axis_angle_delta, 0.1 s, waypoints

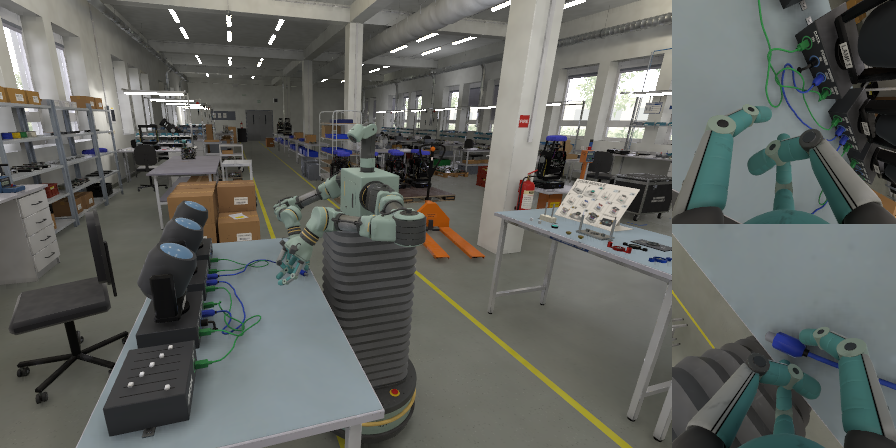R 330 40 883, -10 47 -88, 18 -86 -48, 41, tips 0 29 102, 25 14 146, -24 14 146. L 473 383 1019, 65 0 -76, 76 0 65, 36, tips 0 -28 102, 22 -12 147, -21 -13 147. Base. Camera 584 1410 1505, -27 -92 -29, -96 28 1

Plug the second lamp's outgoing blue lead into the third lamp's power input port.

right position: -0.1 0.3 -0.8; rotation: 0.52 -0.81 -0.27 0.2; gripper: 4.1; thumb: 0.0 0.0 -0.1; index: 0.0 0.0 0.0; middle: 0.0 0.0 0.0
left position: 0.0 0.0 -0.1; rotation: 0.99 0.09 -0.12 0.3; gripper: 3.7; thumb: 0.0 0.0 -0.1; index: 0.0 -0.1 0.0; middle: 0.0 -0.1 0.0
base: 0.0 0.0 0.0
